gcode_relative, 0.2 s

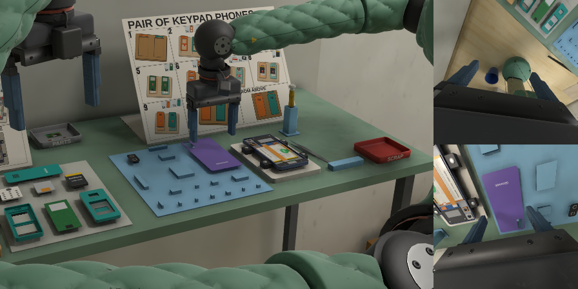R 710 -189 58, 0 -1 -100, 39 92 0, 85. L 550 329 301, 0 0 -100, 0 -100 0, 110. Camera -111 798 604, 58 -71 -41, -77 -64 3

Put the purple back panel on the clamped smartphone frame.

T1 G91 G1 X1.1 Y5.2 Z-15.5 A0.1 B0.1 C-0.4 S84.5
T2 G91 G1 X-0.1 Y0.2 Z0.0
